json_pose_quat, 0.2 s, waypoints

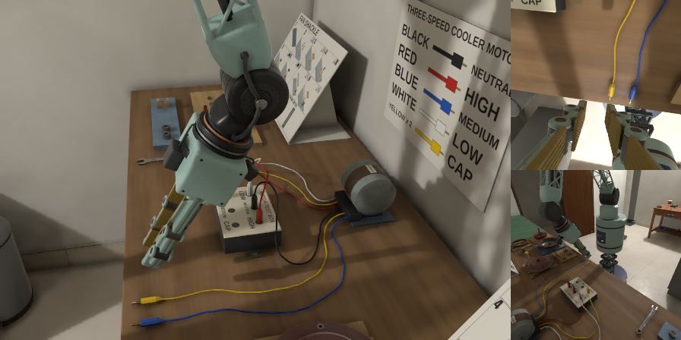R 505 233 112, -48 10 -87, -6 -100 -8, 34. Camera 541 -390 651, 18 82 -54, 98 -21 1
{"arm": {"position": [0.505, 0.233, 0.112], "rotation": [0.045, -0.967, 0.018, 0.248], "gripper": 0.034}}

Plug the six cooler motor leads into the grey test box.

{"arm": {"position": [0.499, 0.219, 0.094], "rotation": [0.027, -0.941, 0.015, 0.337]}}
